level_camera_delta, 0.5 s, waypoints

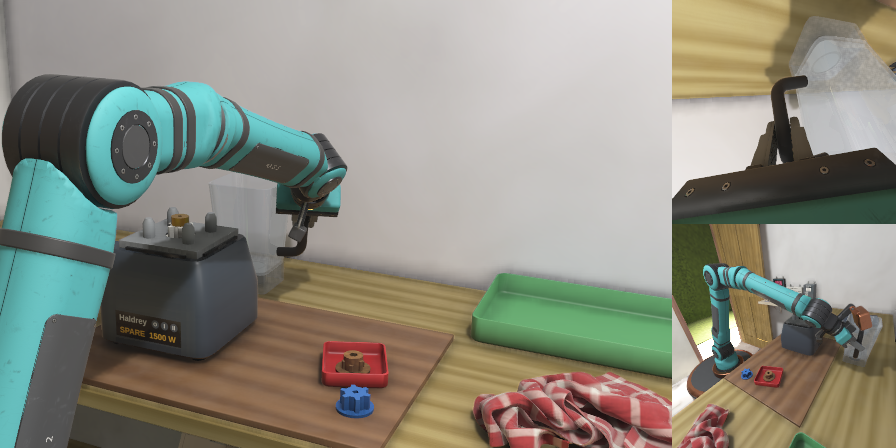R -48 397 1394, -10 63 77, -99 -5 -9, 18. Camera 539, 1 28 96, 100 -3 0

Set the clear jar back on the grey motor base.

R475329398501500501482
